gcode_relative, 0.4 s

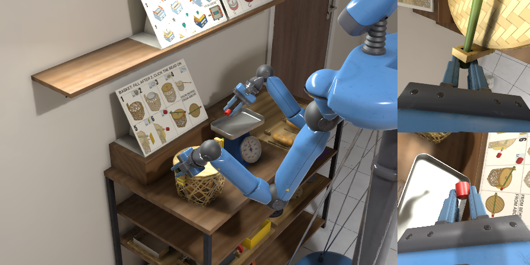R 592 43 1044, 39 59 -70, 69 32 65, 23. L 513 462 994, 70 1 -71, -71 -1 -70, 20. Base. Camera -560 1600 2140, 55 -65 -53, -76 -65 0

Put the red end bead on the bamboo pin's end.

T1 G91 G1 X-60.0 Y73.8 Z-19.4 A11.6 B16.5 C-7.6 S13.0
T2 G91 G1 X0.0 Y0.0 Z0.0 A0.0 B0.0 C0.0 S10.3
